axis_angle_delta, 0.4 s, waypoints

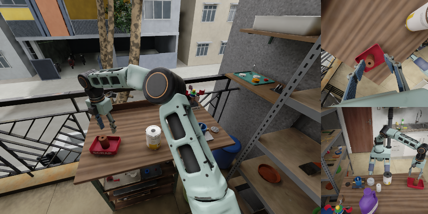R 500 386 148, 0 0 -100, -42 -91 0, 68. Base. Camera 7 130 642, 80 -5 -60, -6 -100 0

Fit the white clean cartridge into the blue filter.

position: 4.7 -15.4 1.9; rotation: 0.08 1.00 -0.01 0.5
base: 0.0 0.0 0.0
